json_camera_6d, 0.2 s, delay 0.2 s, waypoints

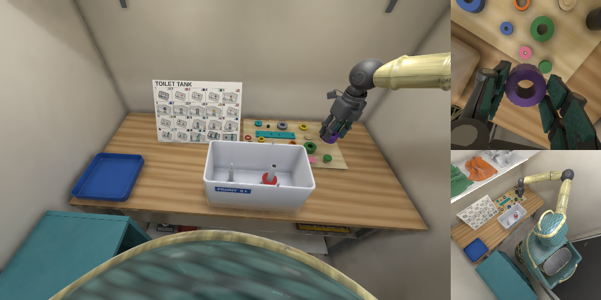R 413 -69 714, 1 65 76, 98 -16 13, 50. Base. Camera 704, 0 -66 -75
{"arm": {"position": [0.413, -0.069, 0.714], "rotation": [-0.206, -0.741, 0.639, 0.979, -0.160, 0.129], "gripper": 0.050}, "base": [0.000, 0.000, 0.000]}

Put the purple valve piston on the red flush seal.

{"arm": {"position": [0.332, -0.059, 0.658], "rotation": [-0.285, -0.724, 0.628, 0.959, -0.220, 0.181], "gripper": 0.039}, "base": [0.000, 0.000, -0.001]}
